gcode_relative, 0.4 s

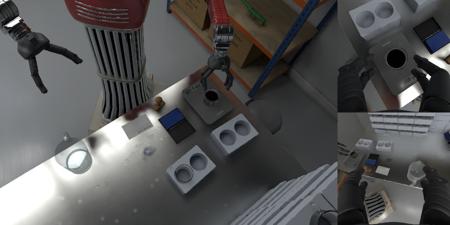R 425 -50 371, 35 66 -66, 86 -51 -5, 126, tips 18 -74 147, 18 74 147, -18 74 147, -18 -74 147. L 204 503 122, 46 10 -88, 21 -98 0, 84, tips 18 50 146, 18 -50 146, -18 -50 147, -18 51 147. Camera 863 338 1098, -45 -2 -89, -15 99 5

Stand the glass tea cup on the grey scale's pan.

T2 G91 G1 X-5.6 Y9.8 Z34.1 A0.6 B-5.0 C0.0 S85.0
